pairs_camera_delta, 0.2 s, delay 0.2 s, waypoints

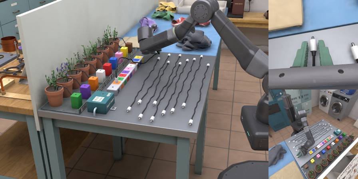R 125 -216 1879, 32 27 91, 92 15 -36, 20. Base. Camera 640, -3 -90 -43

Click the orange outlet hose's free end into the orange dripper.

position x=+0 y=+4 z=+2 rotation rx=+0.1 ry=+0.3 rz=+0.2 grip=-20 | base forward=+0 left=+0 turn_left=+0.0
